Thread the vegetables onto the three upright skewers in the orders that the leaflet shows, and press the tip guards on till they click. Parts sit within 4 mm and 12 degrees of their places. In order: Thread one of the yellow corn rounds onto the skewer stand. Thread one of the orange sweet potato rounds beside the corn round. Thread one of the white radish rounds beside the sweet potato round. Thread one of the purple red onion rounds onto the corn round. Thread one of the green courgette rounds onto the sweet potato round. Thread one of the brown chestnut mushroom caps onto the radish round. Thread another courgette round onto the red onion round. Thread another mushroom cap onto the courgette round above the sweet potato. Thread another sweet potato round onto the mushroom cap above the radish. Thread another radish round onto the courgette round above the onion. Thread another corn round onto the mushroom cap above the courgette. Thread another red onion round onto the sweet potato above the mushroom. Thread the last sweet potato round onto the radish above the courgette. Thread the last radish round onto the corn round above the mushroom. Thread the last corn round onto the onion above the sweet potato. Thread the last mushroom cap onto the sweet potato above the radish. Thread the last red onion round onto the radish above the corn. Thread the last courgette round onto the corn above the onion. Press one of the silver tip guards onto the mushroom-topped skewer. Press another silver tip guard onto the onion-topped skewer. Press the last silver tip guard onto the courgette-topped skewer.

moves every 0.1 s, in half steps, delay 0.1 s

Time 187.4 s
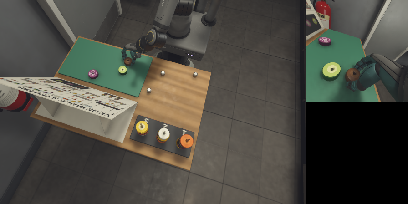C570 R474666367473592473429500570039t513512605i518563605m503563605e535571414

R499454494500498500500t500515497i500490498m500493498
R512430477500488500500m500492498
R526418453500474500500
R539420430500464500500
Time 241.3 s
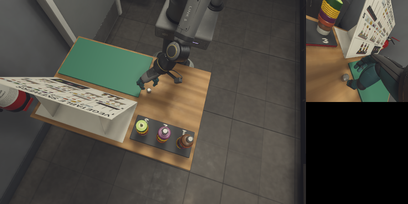C570 R500657328500600500403500477036t513515605i518564605m503564605e548557390

R498542498
R500544500t500504500i500497500m500498500
R500540500t500506500i500495500m500495500
R500534500t500506500i500495500
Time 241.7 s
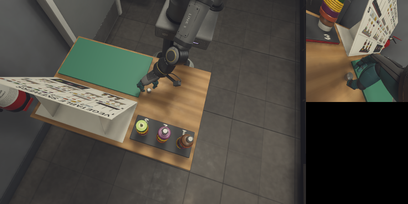C570 R500663328500600500403500477035t513516605i518563605m503563605e549560385

R498520500t500505500i500495500m500495500
Rt500505500i500495500m500495500
Ri500495500
Rt499504500i500495500m500495500
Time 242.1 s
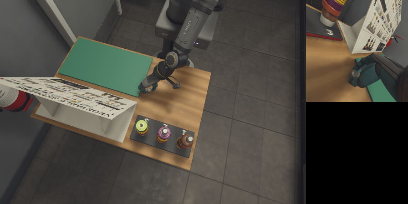C570 R500668328500600500403500477022t513522605i518557605m503557605e551563383

Rt499499500i499499500m500495500
Rm500495500
Rm500497500
Rt501509498i500494499m501500500
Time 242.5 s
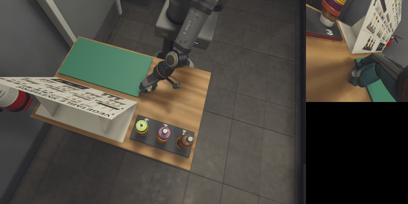C570 R500668328500600500403500477019t512522605i518555606m503552605e551563383

Rt501515496i500491498m501499499
Rt501511497i500494498m500500499
Ri500493498m500498499
R498496500t502512497i499491497m500496498
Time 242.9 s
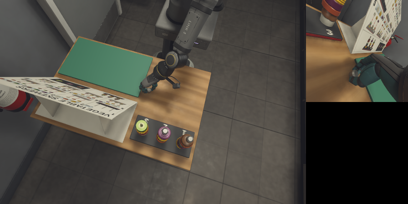C570 R500668328500600500403500477016t512525604i518554606m504552605e551563383

R498478500t502511497
R498454498500498500500
R497424486500490500500
R495404470500480500500
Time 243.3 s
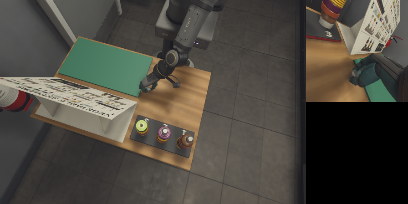C570 R500664328500600500403500477015t513525604i517554606m503552605e550561385

R491394449500468500500
R490396433500462500500t501512497i500490497
R488402419500460500500t501514496i500489497
R488408413500462500500t502515495i500488496m500496498
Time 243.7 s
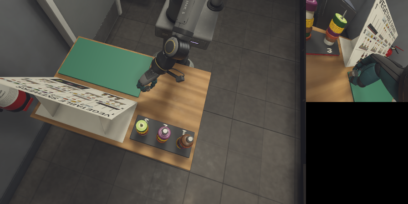C570 R498647320500600500408500461015t513525604i518554606m503552605e544554393

R487414407500462500500t502514496i499490497m500496499
R487418403500460500500t501511497i499492497m500497499
R486426397500460500500t502512497i499490497
R486438395498460500500t502514495m501496498
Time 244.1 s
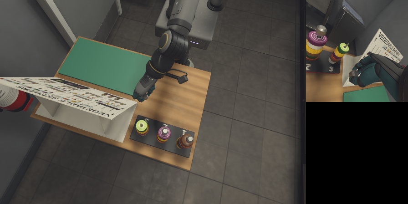C570 R497633306500600501418500443015t513525604i518553606m503552605e538555391

R486458399498466500500t502516495i499488496m501495498
R487476411498476500500
R490492435498486500500
R494500456
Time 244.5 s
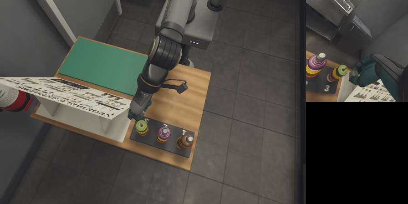C570 R494622287500600501433500426014t513526604i519553606m503552605e531564382

R496502478
hold
R498500498500500500500
hold
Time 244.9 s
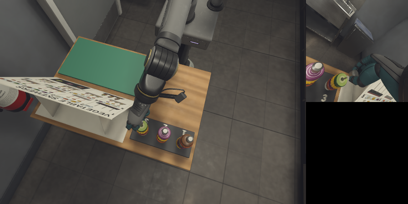C570 R493622280500600500436500423014t513526604i519553606m503552605e529569377

hold
R500510502t503518494i498486495m500494498
R502520504t503524491i498482493m500492497
R502528504t503525490
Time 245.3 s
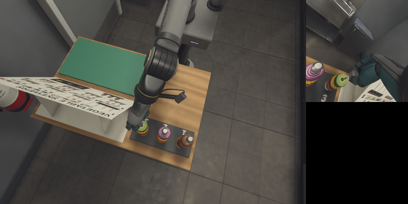C570 R493622280500600500436500423014t513526604i518553606m503552605e529569377

R502530504i499481492
R500528502t502518494i500486495m501495498
R500524502
R498520500
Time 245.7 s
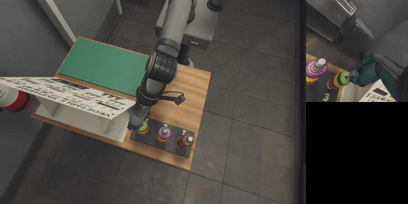C570 R494628280500600500436500423014t513526604i516553605m503551605e529569377

R498518500t501518494
R498516500
R500518502t501519493i499486495
Rt502522492i499484494m501494497
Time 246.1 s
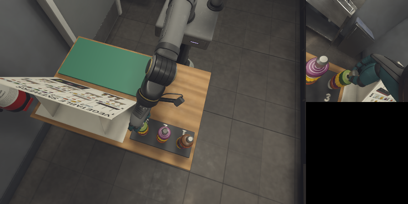C570 R494630280499600500436499423014t513526604i518553605m503551605e529570376

Rt502524490i499482493m501493497
Rt502525490m501492497
hold
hold
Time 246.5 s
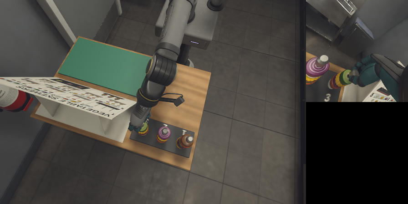C570 R494631280499600499436499423013t514526604i519552605m503552605e530570376

R500508500t501522491i497484493m500493497
R500500500t501520492i497485494
R498496500t501518494i498486495m501494498
R498492500t502517494i499486495
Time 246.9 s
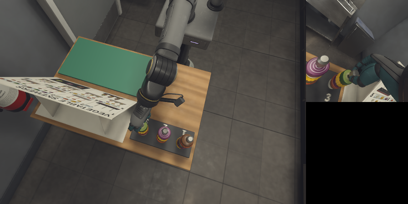C570 R494631280499600500436499423014t513526604i518553605m503552605e530570376

R498492500i499487496
Rt501514496i499489496m501495498
Rt501515495i499488496
Rt501516495
hold
Rt501512496i499491497m500496498
R498496502t500504499i500497499m500499499
R498498502t500499500i500501500m500501500
Rt500499500i500501500m500502500
R500494502t500498500i500502500m500502500
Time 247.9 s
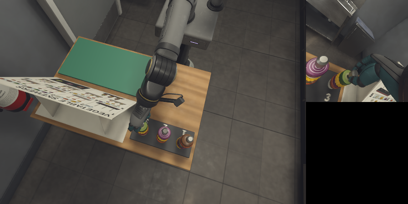C570 R494630280500600500436500423017t513524605i518554606m503552605e529570376

R500476500t500498500i500502500m500502500
R501454506t500495500i500505500m500506500
R509440531t500490500i499510500m500511500
R518436565t500486500i499514500m500515500
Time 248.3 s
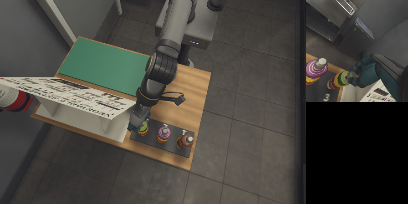C570 R494627280500600500436500423023t513521605i518557606m503556605e529569377

R527448596t500483500i500516500m500517500
R531462610t500484500i500516500m500516500
R530478606
R527484592
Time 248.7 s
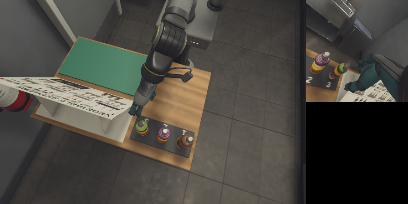C570 R498617294499600499437499423059t513504605i518576606m503575605e534556391

R518490567
R512496545
R506500522
hold
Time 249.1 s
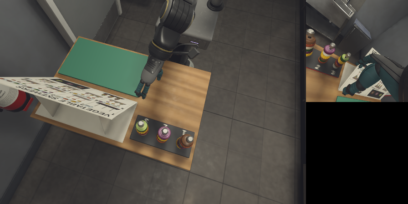C570 R502615307499600499437499423070t513498605i518581606m503580605e536549404

hold
hold
hold
hold
